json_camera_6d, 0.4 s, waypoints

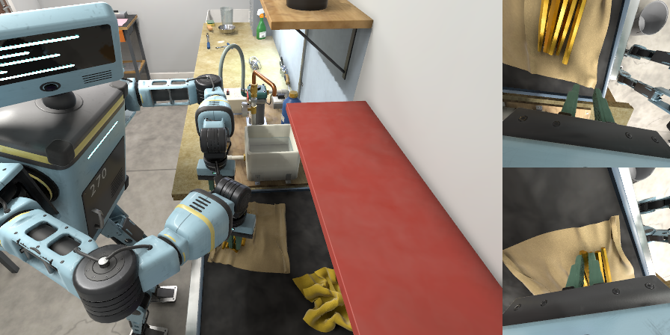R -47 221 831, -1 74 67, -98 -14 14, 10. L -106 79 943, -1 75 66, -100 -3 2, 26. Base. Camera 746, 0 -74 -67
{"right": {"position": [-0.047, 0.221, 0.831], "rotation": [-0.200, 0.654, -0.729, -0.980, -0.140, 0.142], "gripper": 0.010}, "left": {"position": [-0.106, 0.079, 0.943], "rotation": [-0.030, 0.662, -0.749, -1.000, -0.025, 0.018], "gripper": 0.026}, "base": [0.000, 0.000, 0.000]}

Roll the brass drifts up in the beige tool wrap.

{"right": {"position": [-0.047, 0.221, 0.831], "rotation": [-0.208, 0.653, -0.728, -0.978, -0.146, 0.148], "gripper": 0.025}, "left": {"position": [-0.106, 0.079, 0.943], "rotation": [-0.030, 0.662, -0.749, -1.000, -0.025, 0.018], "gripper": 0.026}, "base": [0.000, 0.000, 0.000]}
